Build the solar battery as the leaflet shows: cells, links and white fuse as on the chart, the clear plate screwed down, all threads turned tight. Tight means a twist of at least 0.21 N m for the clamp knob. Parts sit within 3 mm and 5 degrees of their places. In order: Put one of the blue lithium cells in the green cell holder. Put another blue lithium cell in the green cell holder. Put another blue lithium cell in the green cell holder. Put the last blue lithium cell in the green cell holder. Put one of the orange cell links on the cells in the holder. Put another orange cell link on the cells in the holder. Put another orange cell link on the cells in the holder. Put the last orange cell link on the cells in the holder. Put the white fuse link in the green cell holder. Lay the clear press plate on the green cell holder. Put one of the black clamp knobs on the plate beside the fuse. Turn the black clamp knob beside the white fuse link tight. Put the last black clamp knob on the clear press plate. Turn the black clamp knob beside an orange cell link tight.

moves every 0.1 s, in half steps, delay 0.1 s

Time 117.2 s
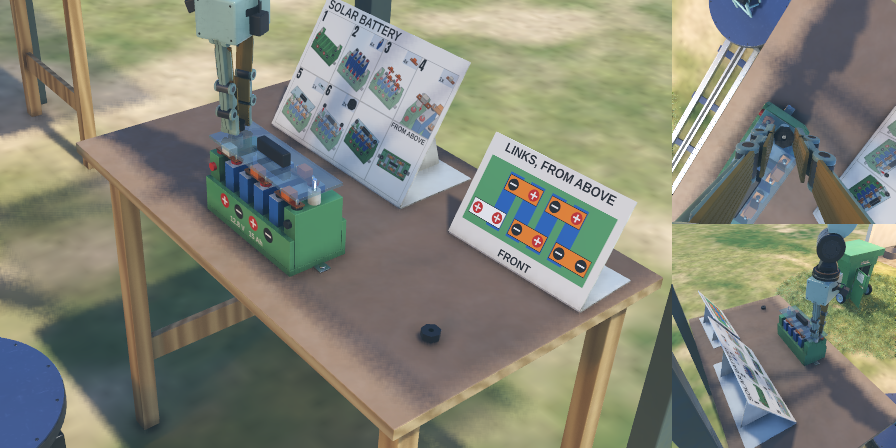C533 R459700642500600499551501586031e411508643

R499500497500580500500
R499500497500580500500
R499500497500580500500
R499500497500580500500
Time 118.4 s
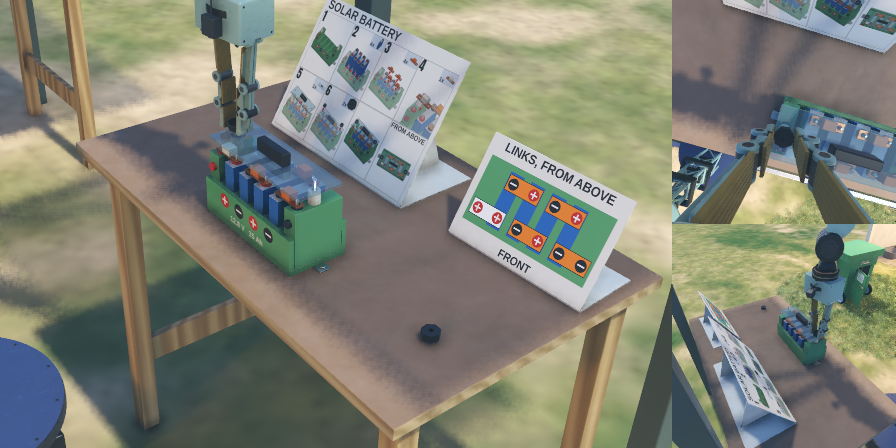C533 R459701642499600500567501425031e411509643

R498498499500578500500
R498498499500550500500
R501498498500518500500
hold
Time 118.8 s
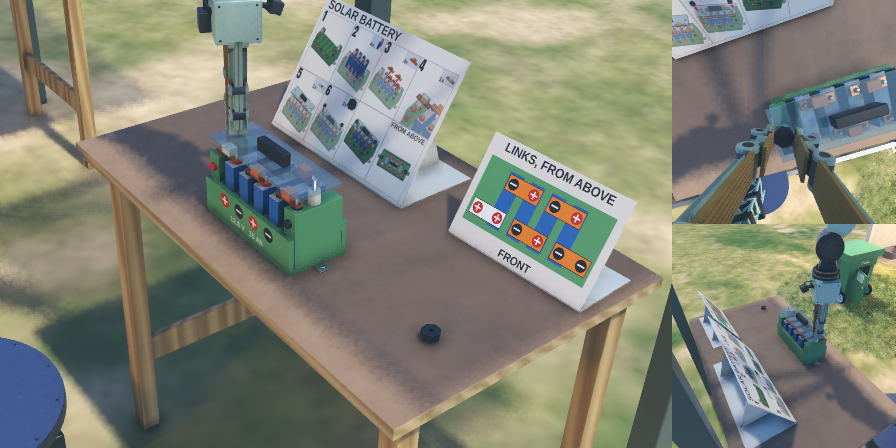C533 R459701642500600500520501402031e411509642

hold
R500498500500498500513
hold
hold
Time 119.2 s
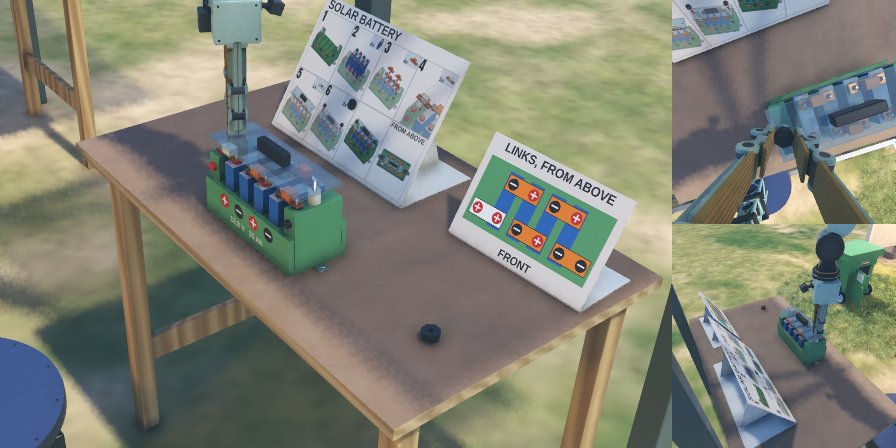C533 R459701642500600500519500402031e411509642

hold
R500500500500496500500
R500500500500468500500
R498500499500436500500
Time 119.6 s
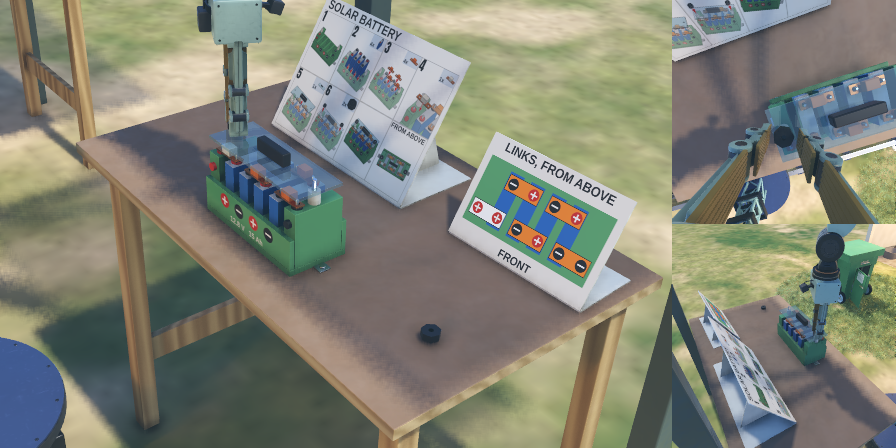C533 R459700642500600500523500403044e410508642

R500500500500420500500
R500500500500416500500
R500500500499416502500
R500500500500416500500
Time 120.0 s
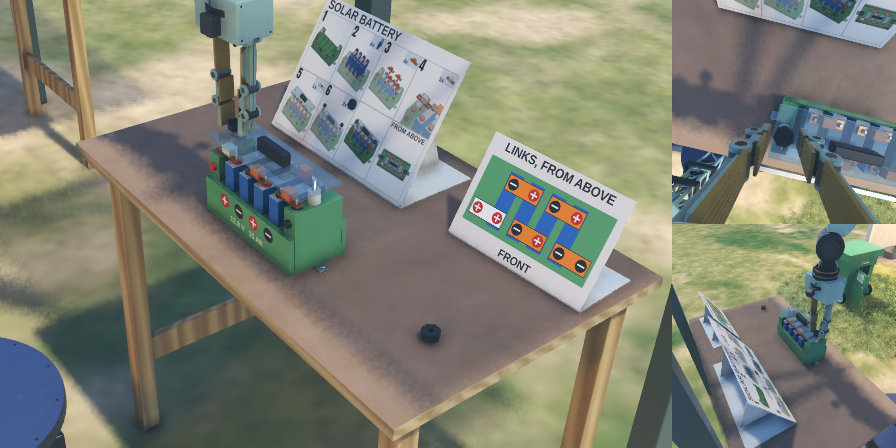C533 R459700642499600500575501433044e410508642

R500500500500418500500
R500500500500420500500
R500500500500420500500
R500500500500420500500
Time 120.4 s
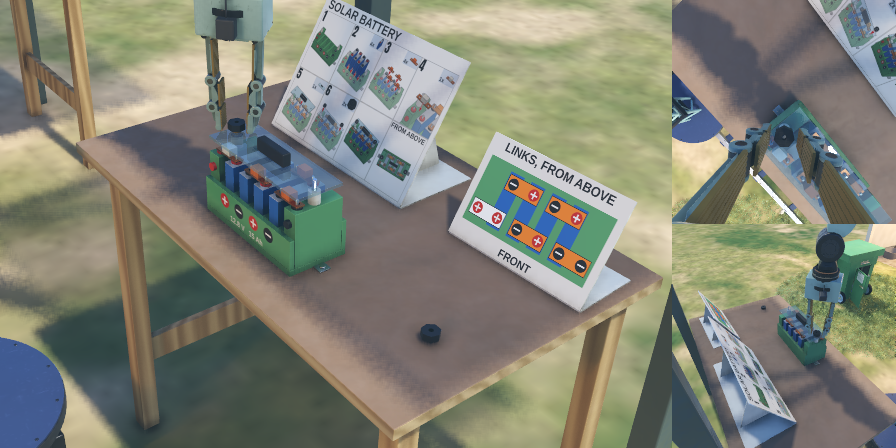C533 R459700642499600500600501490044e411509643

R500500500500420500500
R500502500500420500500
R500500500500420500500
R500500500500420500500
